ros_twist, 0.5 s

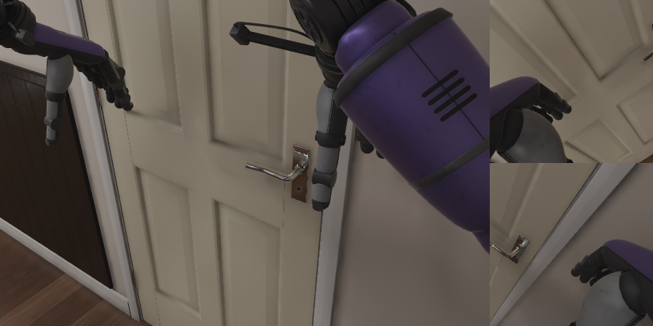R 768 -70 1183, 0 0 -100, 100 0 0, 168, tips 26 -18 216, 37 182 218, 7 183 219, -22 184 213, -49 181 180. L 701 533 1143, 3 0 -100, -100 0 -3, 168, tips 26 19 216, 37 -183 218, 7 -183 219, -22 -184 213, -49 -181 180. Camera 140 -318 1592, 69 51 -52, 59 -81 -2

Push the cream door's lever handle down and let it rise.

right_twist: {linear: {x: 0.000, y: 0.000, z: 0.000}, angular: {x: 0.00, y: 0.00, z: 0.00}}
right_gripper: {position: 0.168}
right_thumb: {thumb_x: 0.000, thumb_y: 0.000, thumb_z: 0.000}
right_index: {index_x: 0.000, index_y: 0.000, index_z: 0.000}
right_middle: {middle_x: 0.000, middle_y: 0.000, middle_z: 0.000}
right_ring: {ring_x: 0.000, ring_y: 0.000, ring_z: 0.000}
right_little: {little_x: 0.000, little_y: 0.000, little_z: 0.000}
left_twist: {linear: {x: 0.062, y: -0.204, z: -0.069}, angular: {x: -0.01, y: -0.63, z: 0.00}}
left_gripper: {position: 0.168}
left_thumb: {thumb_x: 0.000, thumb_y: 0.000, thumb_z: 0.000}
left_index: {index_x: 0.000, index_y: 0.000, index_z: 0.000}
left_middle: {middle_x: 0.000, middle_y: 0.000, middle_z: 0.000}
left_ring: {ring_x: 0.000, ring_y: 0.000, ring_z: 0.000}
left_little: {little_x: 0.000, little_y: 0.000, little_z: 0.000}
